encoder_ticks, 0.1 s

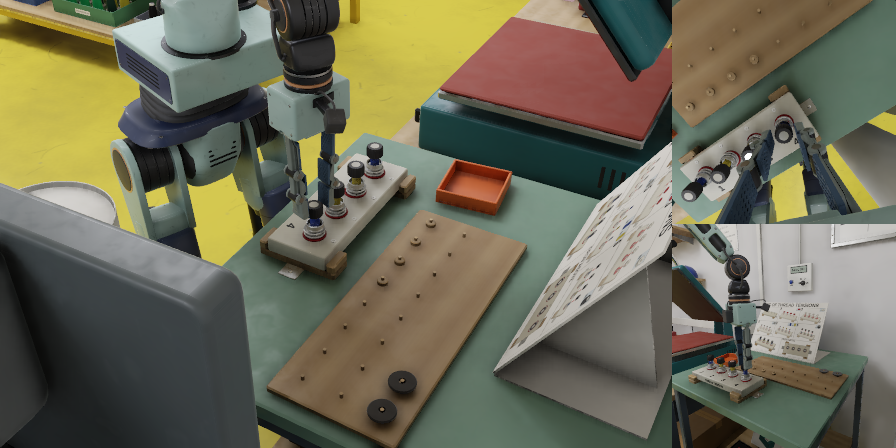R joints 10 24 -2 116 2 39 -14, 452 -85 104, 1 0 -100, 3 -100 0, 34. Torso joints 443. Base. Camera 1208 -640 771, -62 49 -61, 63 78 -1
2157,2325,2023,3368,2067,2496,1884,34,443,0,0,2048

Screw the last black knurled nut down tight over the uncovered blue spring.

2225,2326,2103,3366,2017,2499,1593,34,443,0,0,2048
